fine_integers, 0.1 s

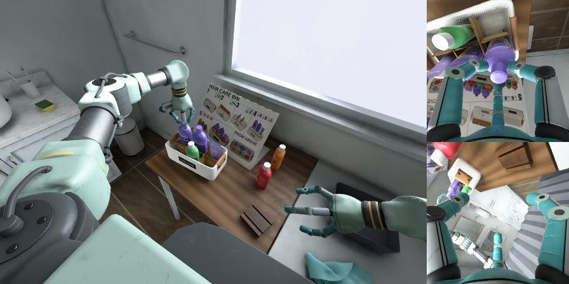R 408 -67 215, -6 78 -62, -99 -12 -5, 105, tips 0 -60 147, 52 30 147, -52 30 146. L 579 481 196, -1 0 -100, -24 97 0, 37, tips 0 27 146, 23 -13 147, -22 -13 146. Base. Head 30 46. Camera 97 41 724, 60 35 -72, 50 -86 0
40751,-6712,21452,-18067,15589,8195,10459,0,-6035,14693,5195,3037,14695,-5215,3039,14642,57932,48140,19555,3729,-31118,11,3717,0,2746,14589,2277,-1338,14654,-2248,-1285,14642,0,0,0,5260,7995

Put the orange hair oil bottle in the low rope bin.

40740,-6717,21458,-18063,15584,8199,10473,0,-6097,14686,5191,3054,14649,-5170,3055,14609,57916,48134,19668,3730,-31116,8,3778,0,2743,14683,2334,-1398,14649,-2284,-1322,14639,-1,15,1,5253,7995
